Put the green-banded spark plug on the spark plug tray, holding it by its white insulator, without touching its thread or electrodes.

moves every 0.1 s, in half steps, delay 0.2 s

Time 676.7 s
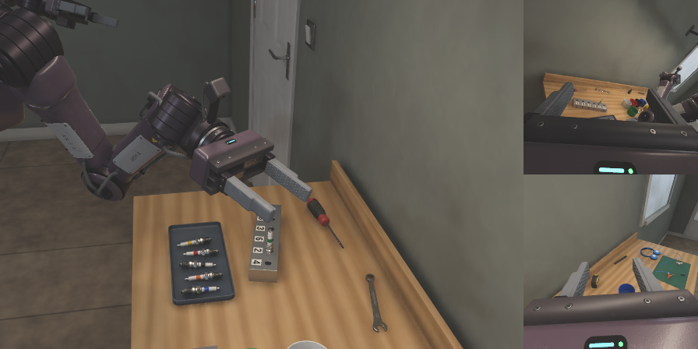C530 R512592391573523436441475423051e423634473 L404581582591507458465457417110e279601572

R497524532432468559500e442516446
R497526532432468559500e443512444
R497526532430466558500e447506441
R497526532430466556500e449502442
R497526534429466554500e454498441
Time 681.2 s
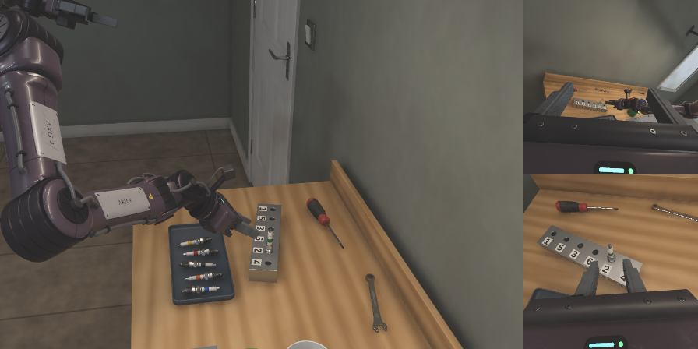C530 R501674491568566533544500410036e431603396 L404581582591507458465457417110e279601572

R530526515502500500500
R531530517
R528528514
R520522511
R513514507
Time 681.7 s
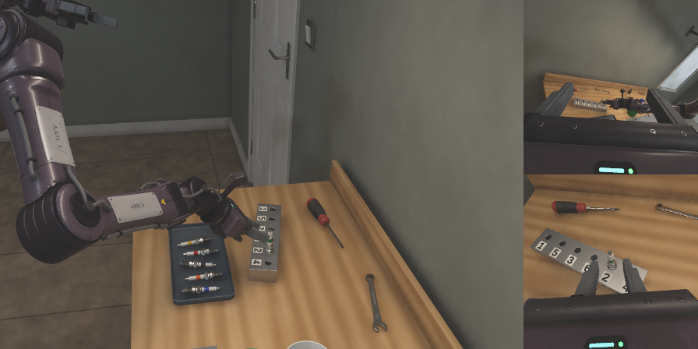C530 R508680495568565534544500410036e435609402 L404581582591507458465457417110e279601572

R507508504
hold
hold
R498498498500500502464
hold
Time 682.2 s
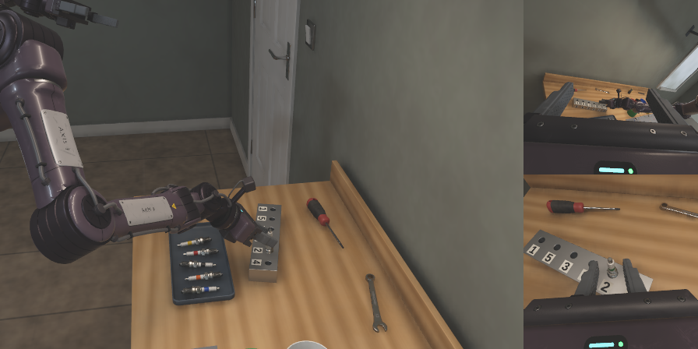C530 R511684496568565534544500410036e436611404 L404581582591507458465457417110e279601572

hold
hold
hold
hold
hold
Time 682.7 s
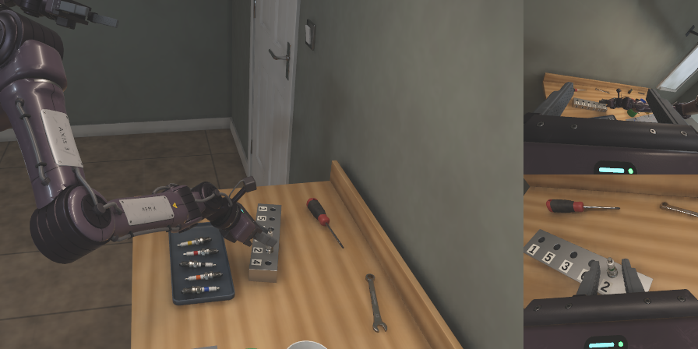C530 R511684496567566534544501410018e436611404 L404581582591507458465457417110e279601572

hold
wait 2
R498488500
R498476500
R497462497e498490491
R496454499502502500500e494492489
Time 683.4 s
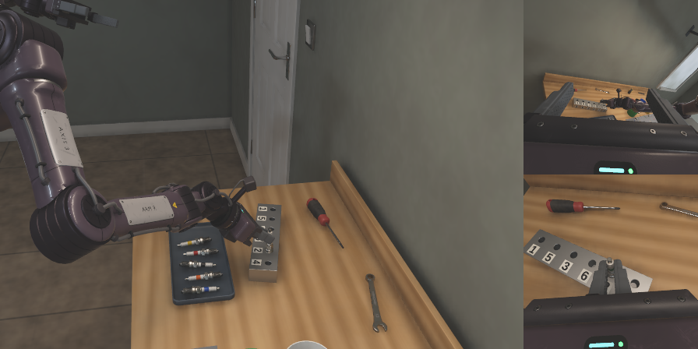C530 R511682496567566534544501410010e436610403 L404581582591507458465457417110e279601572

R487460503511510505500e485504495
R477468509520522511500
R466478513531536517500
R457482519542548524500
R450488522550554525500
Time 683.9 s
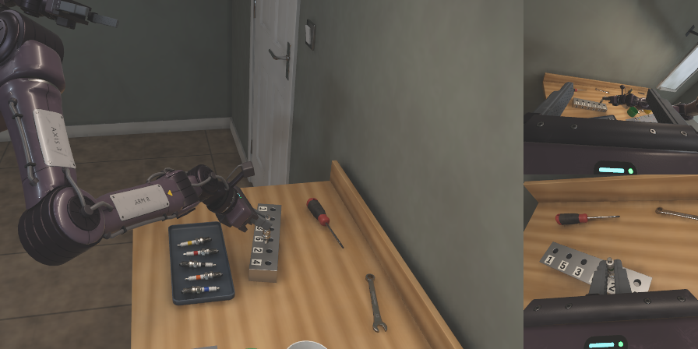C530 R508672498567566533533513406010e429612402 L404581582591507458465457417110e279601572

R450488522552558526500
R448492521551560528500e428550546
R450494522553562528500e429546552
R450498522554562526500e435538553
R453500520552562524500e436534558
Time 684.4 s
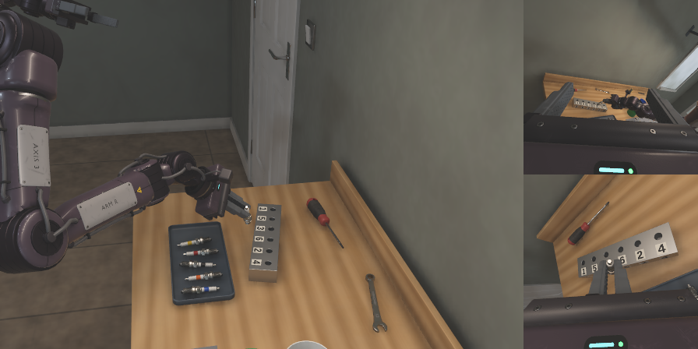C530 R494670504566569529474557422010e410625412 L404581582591507458465457417110e279601572

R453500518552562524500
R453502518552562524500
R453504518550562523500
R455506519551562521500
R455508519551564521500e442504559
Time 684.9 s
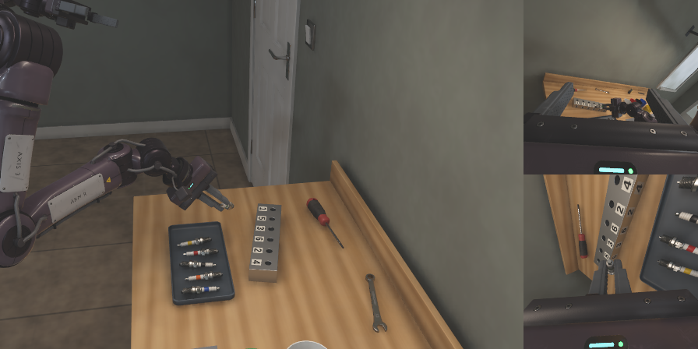C530 R481670510566571525429570488010e391632429 L404581582591507458465457417110e279601572

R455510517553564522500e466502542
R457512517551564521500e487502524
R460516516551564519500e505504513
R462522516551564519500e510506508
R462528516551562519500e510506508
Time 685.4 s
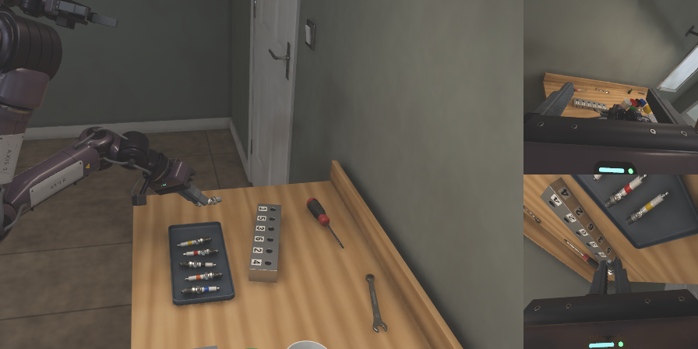C530 R468673516565573520434542562010e383632438 L404581582591507458465457417110e279601572

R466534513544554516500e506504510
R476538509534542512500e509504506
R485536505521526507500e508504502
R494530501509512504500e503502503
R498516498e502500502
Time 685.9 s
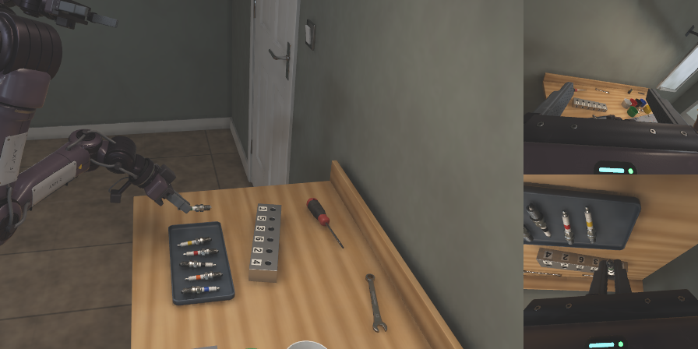C530 R460682520564575517471503596010e384633439 L404581582591507458465457417110e279601572

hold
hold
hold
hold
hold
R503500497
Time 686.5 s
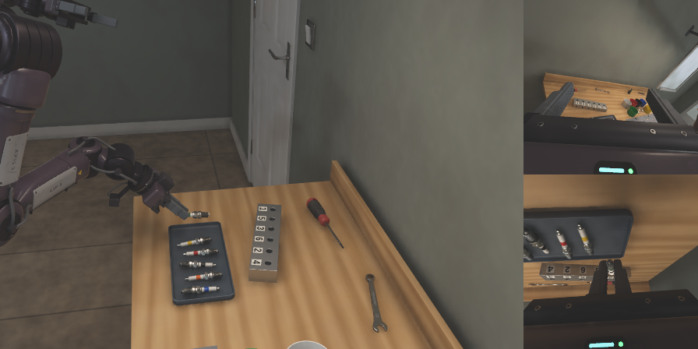C530 R459685520563576517474500597010e385633439 L404581582591507458465457417110e279601572

hold
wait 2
R501512496503502495500
R501526496505502489500
R501536496506502481500
R503542497508502475500
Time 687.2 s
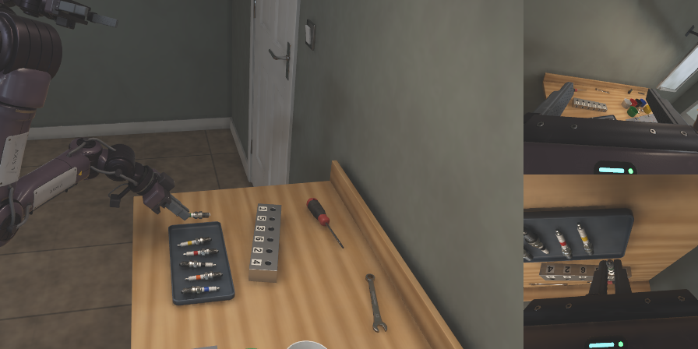C530 R460687520566574517475500597010e385633438 L404581582591507458465457417110e279601572

R501540496506500481500
R501532496
R500522498
R500512498500500500500
hold
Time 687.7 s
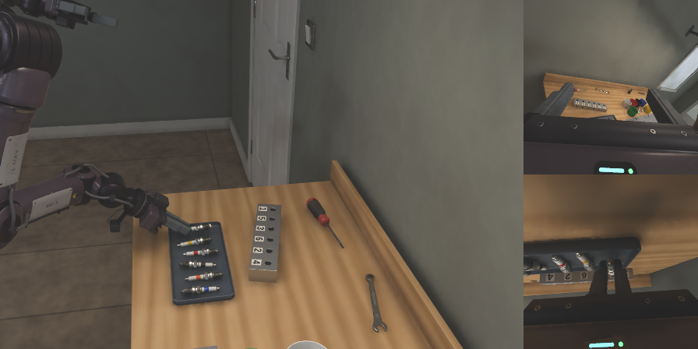C530 R460697519575563519476500597010e386633437 L404581582591507458465457417110e279601572

hold
hold
R501500496500500500515
hold
hold
hold
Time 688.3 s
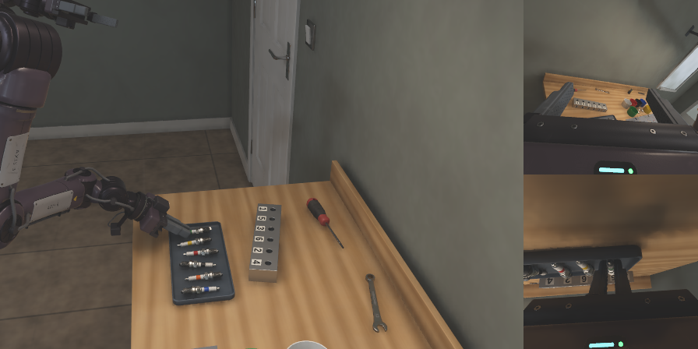C530 R460699519575563519476500597012e386633438 L404581582591507458465457417110e279601572

hold
hold
R498492498
R498478498
R495460497500498500500
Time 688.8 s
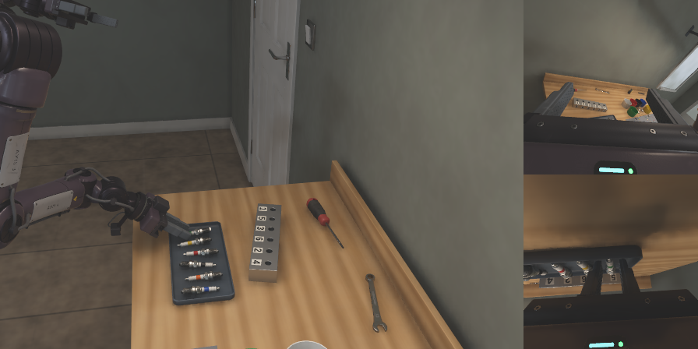C530 R460698519575563519476500597025e385633437 L404581582591507458465457417110e279601572

R493440496500494500500
R489428495500488500500
R488424497500480500500
R488434497500478500500e514488454
R490450498500482498500
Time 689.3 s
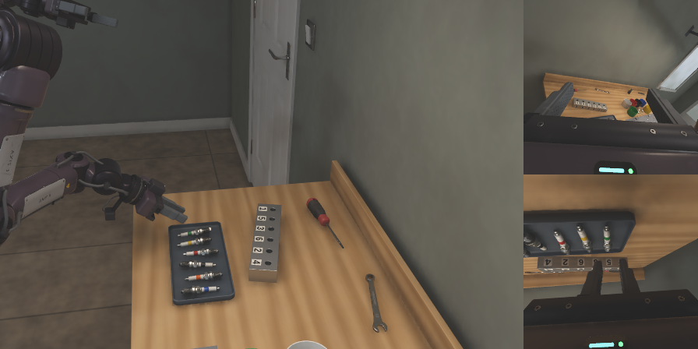C530 R457682519573563526467500594025e384630430 L404581582591507458465457417110e279601572

R494468499500490498500
R498486500500496500500
hold
hold
hold
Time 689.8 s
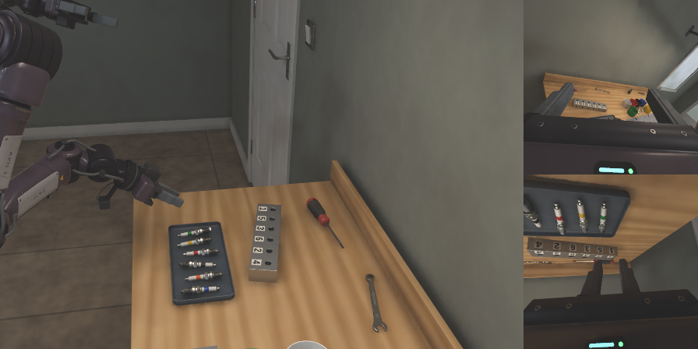C530 R456674519571563532458500591025e386629424 L404581582591507458465457417110e279601572

hold
hold
hold
hold
hold
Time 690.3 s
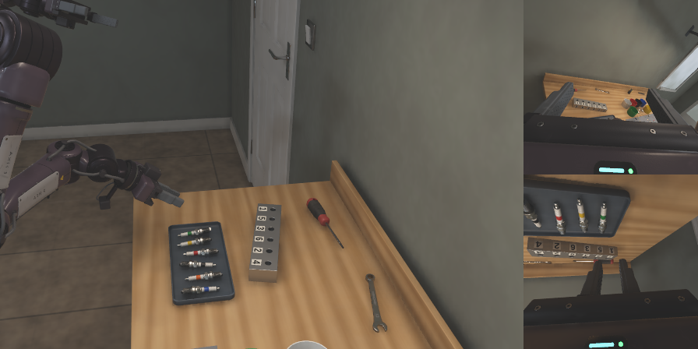C530 R456674519571563532458500591025e386629424 L404581582591507458465457417110e279601572

hold
hold
hold
hold
hold
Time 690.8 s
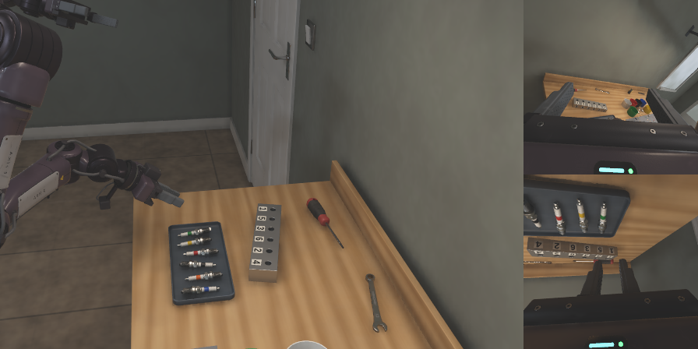C530 R456674519571563532458500591025e386629424 L404581582591507458465457417110e279601572

done
